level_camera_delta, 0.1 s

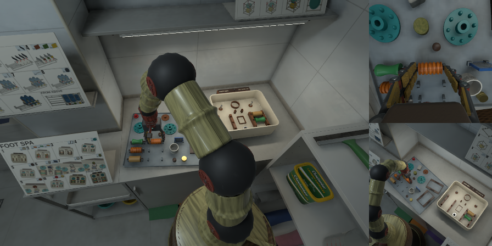R -164 869 521, 0 100 0, 100 0 3, 72. Base. Camera 1738, 0 81 59, 100 0 0

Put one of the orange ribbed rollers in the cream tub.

R500500500500500500479
